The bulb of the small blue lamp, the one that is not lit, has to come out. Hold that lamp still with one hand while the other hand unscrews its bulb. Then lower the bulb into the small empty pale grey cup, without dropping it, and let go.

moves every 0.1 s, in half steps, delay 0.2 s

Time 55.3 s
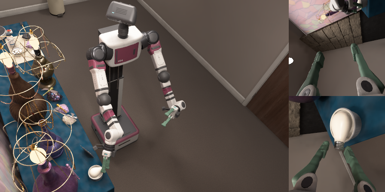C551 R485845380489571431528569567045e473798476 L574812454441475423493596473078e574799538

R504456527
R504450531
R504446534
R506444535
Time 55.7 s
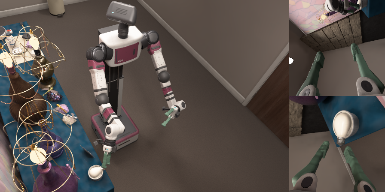C551 R486837385489571431528569567045e470803480 L574812454441475423493596473078e574799538

R504448534
R504452531
R504462524
R502474516
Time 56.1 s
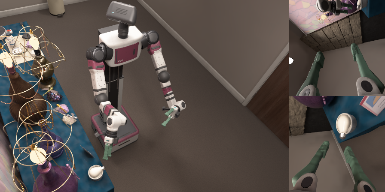C551 R487825393489571431528569567045e469806483 L574812454441475423493596473078e574799538

R501484510
hold
hold
R500500500
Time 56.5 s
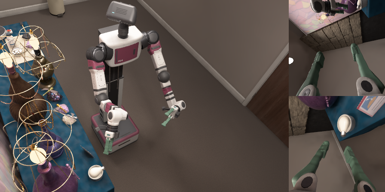C551 R487819397489571431528569567045e469807484 L574812454441475423493596473078e574799539

hold
hold
hold
hold
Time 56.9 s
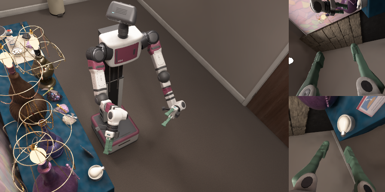C551 R487819397489572431528569567045e469807484 L574812454441475423493596474078e574799539

hold
hold
hold
hold
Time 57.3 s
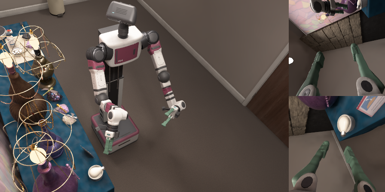C551 R487819397489572431528569567045e469807484 L574812454441475423493596473078e574799539

done
